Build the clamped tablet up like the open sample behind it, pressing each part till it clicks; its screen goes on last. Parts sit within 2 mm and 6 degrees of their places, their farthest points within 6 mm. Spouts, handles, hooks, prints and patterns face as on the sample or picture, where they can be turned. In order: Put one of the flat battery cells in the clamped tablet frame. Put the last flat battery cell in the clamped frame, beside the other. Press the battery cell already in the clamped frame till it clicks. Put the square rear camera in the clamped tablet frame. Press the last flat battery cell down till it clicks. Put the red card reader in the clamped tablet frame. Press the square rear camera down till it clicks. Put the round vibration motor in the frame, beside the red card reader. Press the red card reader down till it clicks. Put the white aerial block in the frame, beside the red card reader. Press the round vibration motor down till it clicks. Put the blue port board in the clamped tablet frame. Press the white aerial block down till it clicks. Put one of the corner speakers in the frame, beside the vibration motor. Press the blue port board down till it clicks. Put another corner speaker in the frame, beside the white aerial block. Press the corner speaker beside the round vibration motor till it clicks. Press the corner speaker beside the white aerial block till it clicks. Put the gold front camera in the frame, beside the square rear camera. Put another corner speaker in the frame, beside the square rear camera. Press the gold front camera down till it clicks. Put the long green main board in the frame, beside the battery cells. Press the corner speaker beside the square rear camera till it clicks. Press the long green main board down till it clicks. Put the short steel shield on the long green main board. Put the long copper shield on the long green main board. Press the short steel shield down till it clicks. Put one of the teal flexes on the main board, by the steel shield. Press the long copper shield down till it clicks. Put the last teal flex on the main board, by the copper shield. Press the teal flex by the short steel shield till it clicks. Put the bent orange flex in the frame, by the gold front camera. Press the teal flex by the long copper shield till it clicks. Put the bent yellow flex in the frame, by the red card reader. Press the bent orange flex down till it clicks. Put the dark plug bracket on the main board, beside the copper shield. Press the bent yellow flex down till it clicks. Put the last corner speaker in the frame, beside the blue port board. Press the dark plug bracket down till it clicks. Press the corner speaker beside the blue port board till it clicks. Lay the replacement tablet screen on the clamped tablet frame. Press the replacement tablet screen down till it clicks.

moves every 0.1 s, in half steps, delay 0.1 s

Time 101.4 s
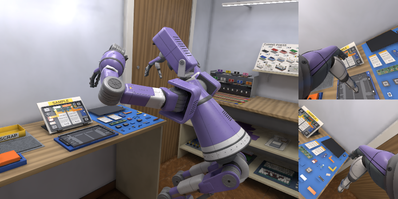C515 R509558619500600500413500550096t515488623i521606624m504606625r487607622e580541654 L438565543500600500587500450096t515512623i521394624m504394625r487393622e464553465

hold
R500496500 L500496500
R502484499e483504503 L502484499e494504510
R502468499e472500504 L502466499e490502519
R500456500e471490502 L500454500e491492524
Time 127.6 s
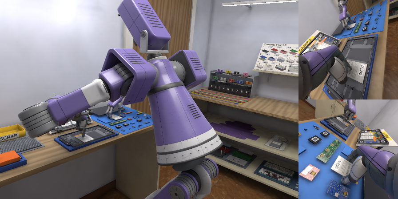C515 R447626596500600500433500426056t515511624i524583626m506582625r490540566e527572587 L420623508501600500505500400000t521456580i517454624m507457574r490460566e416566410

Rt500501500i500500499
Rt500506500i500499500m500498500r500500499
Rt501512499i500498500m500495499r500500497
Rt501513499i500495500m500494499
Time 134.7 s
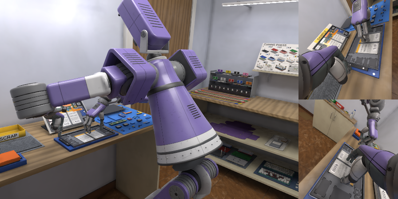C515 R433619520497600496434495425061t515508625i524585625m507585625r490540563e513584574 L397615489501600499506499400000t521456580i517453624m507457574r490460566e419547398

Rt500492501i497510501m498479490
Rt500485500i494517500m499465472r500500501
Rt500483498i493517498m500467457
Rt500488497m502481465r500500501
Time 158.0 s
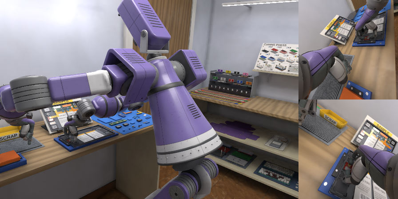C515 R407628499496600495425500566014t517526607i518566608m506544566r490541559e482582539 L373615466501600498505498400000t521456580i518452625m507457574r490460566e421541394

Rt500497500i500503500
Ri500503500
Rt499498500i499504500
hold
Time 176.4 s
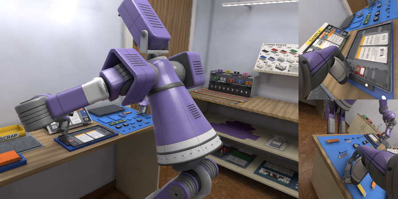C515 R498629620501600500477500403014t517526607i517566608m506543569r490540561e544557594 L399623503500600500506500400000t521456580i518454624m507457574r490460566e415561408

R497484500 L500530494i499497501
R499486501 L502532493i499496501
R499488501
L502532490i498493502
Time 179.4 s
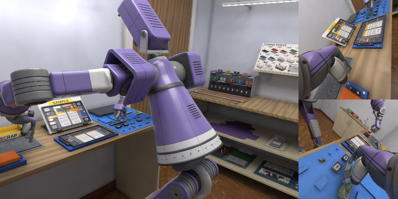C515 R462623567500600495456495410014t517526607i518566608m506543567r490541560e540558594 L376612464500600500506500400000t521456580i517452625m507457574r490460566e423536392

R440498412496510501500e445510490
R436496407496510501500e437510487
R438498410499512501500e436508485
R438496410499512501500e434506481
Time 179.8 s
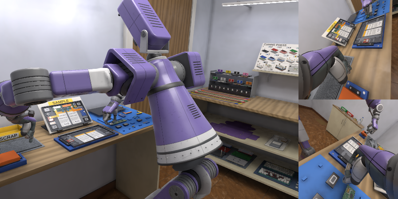C515 R447623546499600493448493415014t517526607i518566608m506543567r490541560e528559592 L376612464500600500506500400000t521456580i517452625m507457574r490460566e423536392

R440498409497512503500e430506476
R438496410497512503500e429504472
R440498409497512503500e425506465
R439496407497512503500e424504458
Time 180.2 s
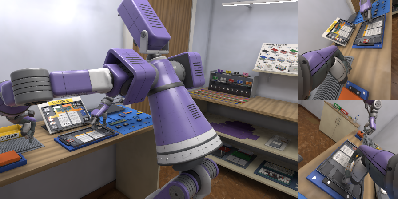C515 R434622527497600491441491420014t517526607i518566608m506543567r490541560e513561587 L376612464500600500506500400000t521456580i517452625m507457574r490460566e423536392

R440498409497512503500e426504453
R439498407497510503500
R438498410497510503500
R442502418499510501500
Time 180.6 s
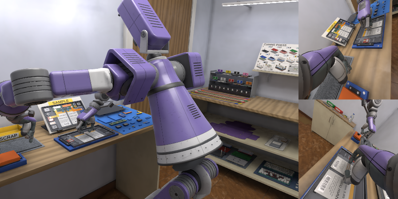C515 R421621508495599490435489424014t517526607i518566608m506543567r490541560e498562577 L376612464500600500506500400000t521456580i517452625m507457574r490460566e423536392

R449510425499510501500
R465518448t501503499m500501499r500501499
R478522466e479510468
R491516487
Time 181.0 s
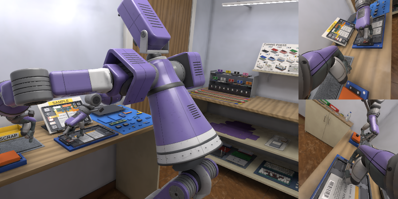C515 R412624494494599489431488428014t518526607i518566608m506544567r490542559e487565565 L376612464500600500506500400000t521456580i517452625m507457574r490460566e423536392

R497508497
hold
hold
R500500500
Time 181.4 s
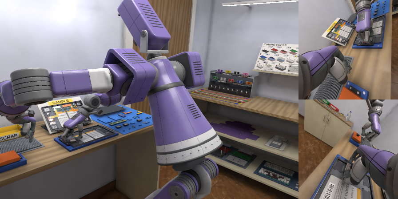C515 R411625493494599489431488428014t518526607i518566608m506544566r490542559e485565563 L376612464500600500506500400000t521456580i517452625m507457574r490460566e423536392

hold
hold
hold
R501500499
R503500500
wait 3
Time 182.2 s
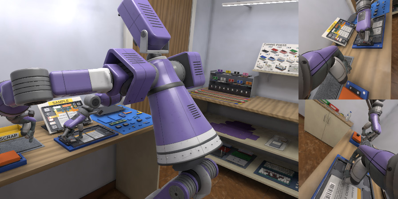C515 R412625493494599489432488428014t518526607i518566608m506544566r490542559e486565564 L376612464500600500506500400000t521456580i517452625m507457574r490460566e423536392

R500504500496498498500
R501506501493496498500
R501508501493496498500
Rt500502498i500497499
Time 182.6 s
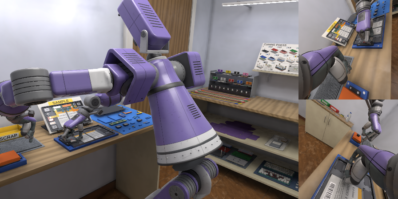C515 R412626493495599487432487428014t518526607i518566608m506544566r490542559e486566564 L376612464500600500506500400000t521456580i517452625m507457574r490460566e423536392

R500504500497498500500t500501500i500499500
Rt500499500i500501500
R500502500500500500500t500498500
Rt500497500i500503500
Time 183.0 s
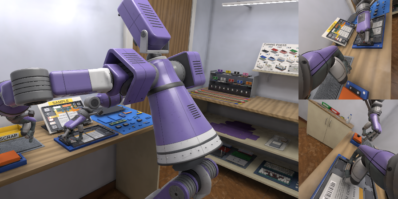C515 R412627493495599484434485427015t518526607i517566608m506544566r490542559e487568563 L376612464500600500506500400000t521456580i517452625m507457574r490460566e423536392

Rt500497500i500503500
Rt500497500i500503500
Rt499498500
Rt499498500
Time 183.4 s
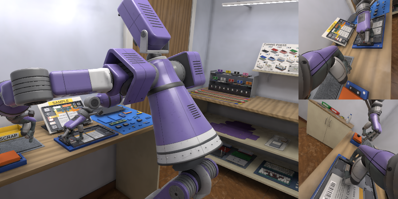C515 R412627493495599485433485427019t518522607i517569608m506544566r490542559e486567563 L376612464500600500506500400000t521456580i517452625m507457574r490460566e423536392

hold
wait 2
R501480504 L512502511
R506460513t500499500i500501500 L526504523
R519456542501500499500t500501500i499502500m500500502r500499502 L543508536
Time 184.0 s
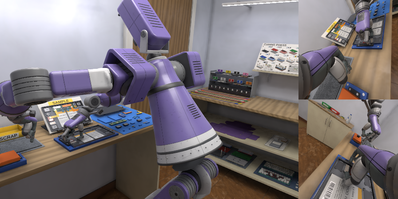C515 R412624494495599485433486427022t517520607i517570608m506544566r490542559e486567564 L377612466500600500506500400000t521456580i517452625m507457574r490460566e423536392

R531466574504500499500m500499505r500499504e539468559 L560510549
R540482596m500500505r500499505e553476565 L570512558
R544492606504500499500m500500505r500499504e565484563 L576512561
R547500606r500499503e569492556 L576512561
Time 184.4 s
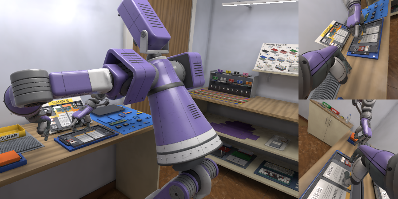C515 R419619510495599487433487427022t517521607i517572608m506544571r490541563e494561574 L390614476500600500506500400000t521456580i517452625m507457574r490460566e422537392

R547498606503500497500 L574512562
R547500606503500497500m500500501 L572512559
R547500606506500497500 L565510555
R545502607 L550510541
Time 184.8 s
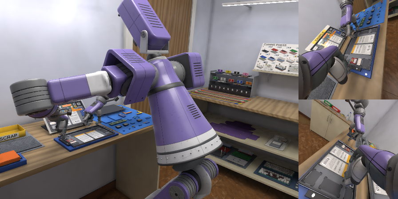C515 R428618531496599489433490427022t517521607i517572608m506544574r490540566e508560585 L405617488500600500506500400000t521456580i517452625m507457574r490460566e420544395

R546502609504500499500e565490528 L535506527
R547502606503500497500e561486523 L518504514
R545500604506500497500
R544502606
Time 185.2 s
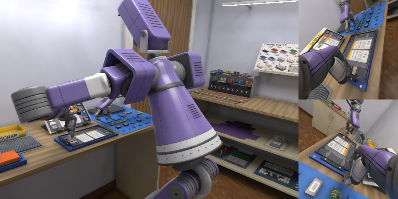C515 R438618554497600492433492426022t517521607i517572608m506544574r490540566e522558591 L411618493500600500506500400000t521456580i517452625m507457574r490460566e419550398

R542502607504500499500
R542504610503500497500
R541508608504500496500e527492506
R539508610506500497500e518492505
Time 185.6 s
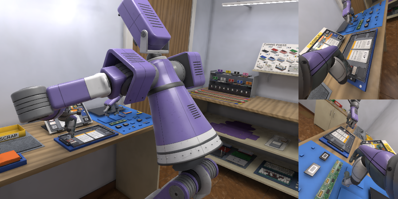C515 R447619576498600495433495426022t517521607i517572608m506544574r490540566e532558593 L411618493500600500506500400000t521456580i517452625m507457574r490460566e419550398

R536508610e511494503
R537508607504500499500
R533508600504500499500
R526506576504500499500
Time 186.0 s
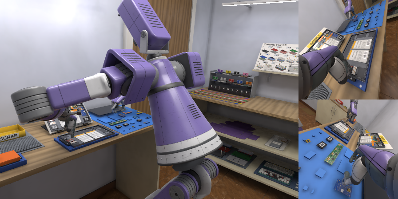C515 R454620598499600498433498426022t517521607i517572608m506544574r490540566e535557594 L411618493500600500506500400000t521456580i517452625m507457574r490460566e419550398

R518506553
R510502529
R504502510501500499500
hold
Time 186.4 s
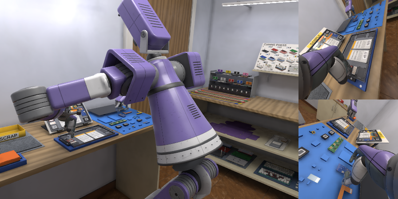C515 R458622608499600499433499426022t517521607i517572608m506544574r490540566e533557594 L411618493500600500506500400000t521456580i517452625m507457574r490460566e419550398

R499500499
R499500499
R500508500 L501506499499502499500
R500520500 L501512499
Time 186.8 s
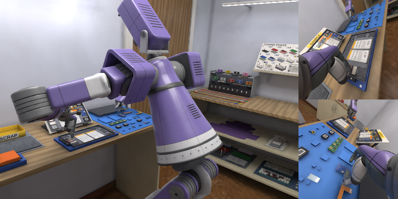C515 R458622608500600500433499426022t517521607i517572608m506544574r490540566e533557594 L411618493500600500506500400000t521456580i517452625m507457574r490460566e419550398

R499530499501502499500 L501518499
R497532500 L501520499
R499528499 L503518500501500499500
R500520500 L500512500
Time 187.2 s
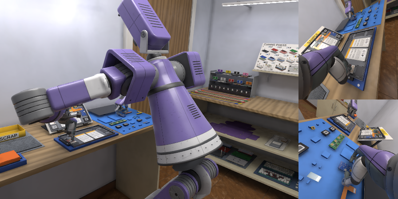C515 R458628608500600500432500426022t517521607i517572608m506544574r490540566e532560593 L412622493501600500505500400000t521456580i517452625m507457574r490460566e419551398

R500510500 L499506501
R500504500
hold
Rt500503500i501497500
Rt500505500i501495500
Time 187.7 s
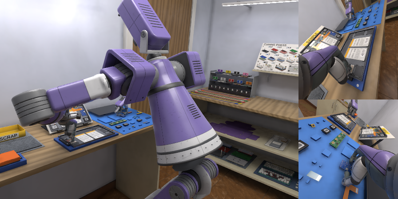C515 R458629608500600500432500427022t517521607i517572608m506544574r490540566e531561592 L411623493501600500505500400000t521456580i517452625m507457574r490460566e419552399

Ri501495500
Ri500495500
Rt500502499i500495500
Rt500502499i500495500
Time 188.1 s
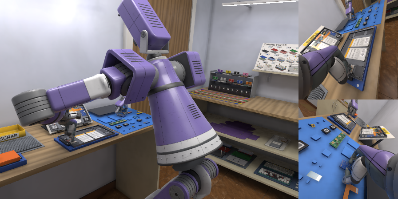C515 R458629608500600500432500427014t517526607i517566608m506544574r490540566e531561592 L411623493501600500505500400000t521456580i517452625m507457574r490460566e419552399

Rt500499499i500499499
Rt500501499i501497498m500500499r500500499
Rt500502499m500500497r500500497 L500502500
R500498500t500503499i500496499 L500506500
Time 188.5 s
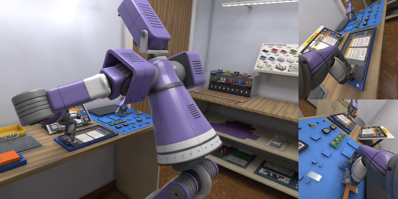C515 R458629608500600500432500427013t517526606i518565608m506544573r490540565e531561592 L411623493501600500505500400000t521456580i517452625m507457574r490460566e419552399

R500492500i500496499m500500497r500500497 L501510499
R500486500m500500497r500500497 L501514499
R500484500m500500497e503486506 L500520497
R500482500 L502524496
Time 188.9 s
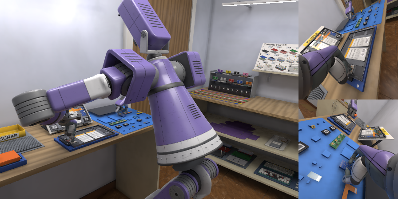C515 R458628608500600500432500426013t518527607i517565609m506544569r490540561e532560592 L411623494501600501505501400000t521456580i518454624m507457574r490460566e419553399

R497480500i501495498m500500498r500501499 L500528494i499497501
R497484500 L502530493i499496502
R497488500 L503532492i499494502
hold
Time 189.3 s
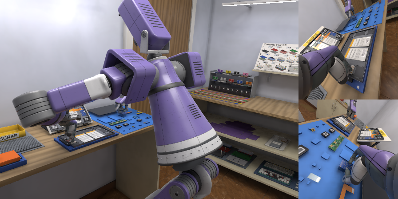C515 R458624608500600500432500427013t518527607i517565609m507544567r490541560e533558593 L411624494501600502505502400000t521456580i518457623m507457574r490460566e419554399

R499496501 Li499494502
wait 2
R497500500 Li499493502
Li499492503
Li498491503
R494500500
Li498489503
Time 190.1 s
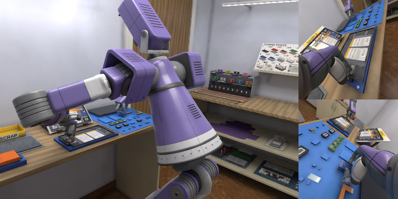C515 R458623608500600500432500427013t518527607i517565609m507544567r490541560e533557593 L411624494501600502505502400000t521457580i518457623m507457574r490460566e419554399

L502532490i498487504
hold
Li498485504
R495500491 L502524490494500500500
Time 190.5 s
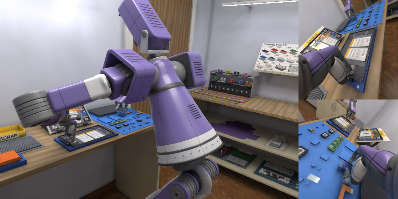C515 R458623608500600500432500427013t518527607i517565609m507544567r490541560e533557593 L411624494501600502505502400000t521456580i518456623m507457574r490460566e419554399

R490500474501500499500 L502508485492500500500i497484504
R483498451503500497500 L485488489i498486504
R476494428503500497500 L452466500i498487503
R470492409504500496500e500488503 L433454509i499497501
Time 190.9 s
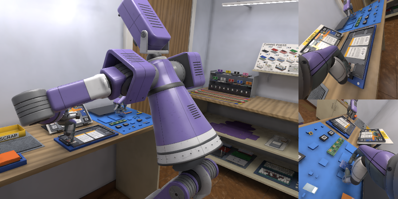C515 R455623601501600502432502427013t518527607i517565609m507544567r490541560e534557594 L409622492501600498505498400000t521456580i516445627m507457574r490460566e419552399

R467494398503498495500e490486501 L440466508i501507498
R468494392503498495500 L461482505i501509498
R468494389504500496500 L481494503500498500500
R468494389504500496500
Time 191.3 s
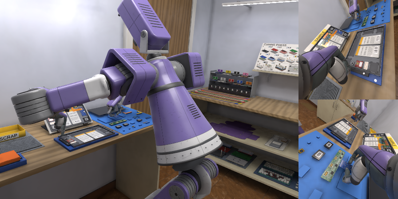C515 R449622580505600505433507426013t518527607i517565609m507544567r490541560e532555594 L399616494501600498505498400000t521456580i517450625m507457574r490460566e417552401

R472496388504500496500e456494493 Li500501500
R475498388503500495500e451494490
R479500387503500495500e448494487
R482504390503500497500e444500483
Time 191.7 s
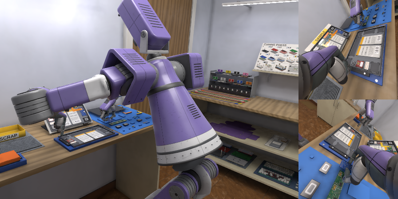C515 R444621560508599508433511427013t518527607i517565609m507544567r490541560e524554593 L398616494501600498505498400000t521456580i517452624m507457574r490460566e417553401

R486510403503500497500e447504480
R487516420
R490522447
R496524471500500500500
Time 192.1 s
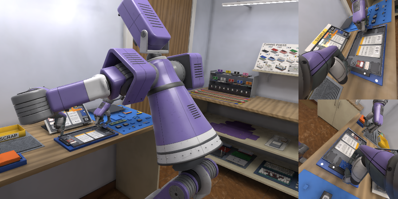C515 R440622540510599511433514427013t518527607i517565609m507544567r490541560e513555589 L398616494501600498506498400000t521456580i517452625m507457574r490460566e417552401

R498514489
hold
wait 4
R503500500
hold
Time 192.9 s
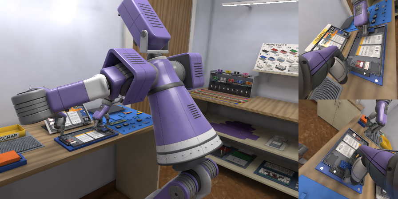C515 R440625536510599511433514427013t518527607i517565609m507544567r490541560e511557587 L398616494501600498506498400000t521456580i517452625m507457574r490460566e417552401

hold
hold
R499504501497498494500
R499506501495498491500
